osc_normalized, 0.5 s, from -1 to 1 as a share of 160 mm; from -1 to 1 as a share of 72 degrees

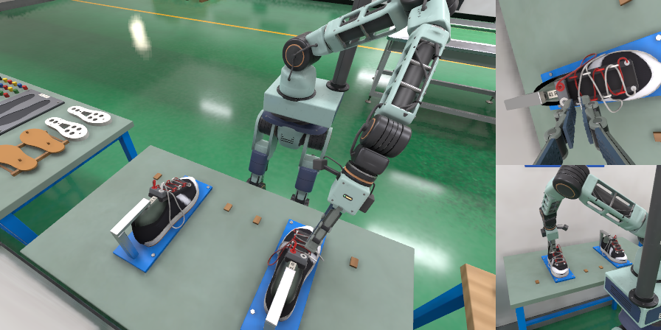R 566 232 165, 44 -18 -88, -89 1 -45, 12. Base. Camera 892 206 698, -64 -30 -71, -44 90 2

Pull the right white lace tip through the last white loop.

[0.015, 0.008, -0.070, 0.098, -0.002, 0.053, 0.83, 0.000, 0.000, 0.000]
